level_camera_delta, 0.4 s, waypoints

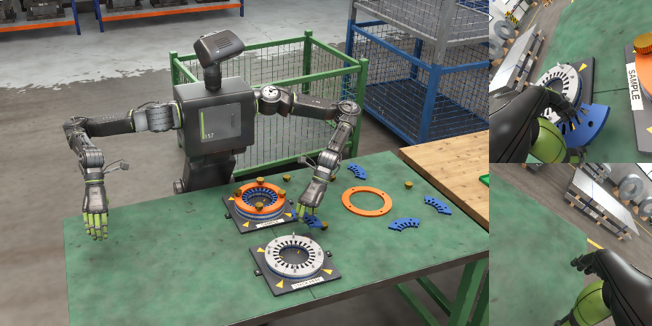R -479 1048 1299, 0 100 0, 17 0 -99, 96, tips 15 -12 123, 21 106 124, 4 106 125, -13 107 122, -28 104 102. L 211 1131 1439, 0 100 -2, 63 1 78, 43, tips 15 -14 124, 24 -72 125, 6 -72 126, -10 -42 56, -22 -41 51. Base. Camera 1217, -1 53 85, 100 1 0

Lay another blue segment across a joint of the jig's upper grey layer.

R500501499500500500500 L481481420499478499485t502475495i499513497m500512496r500500500l501501500 B500500500
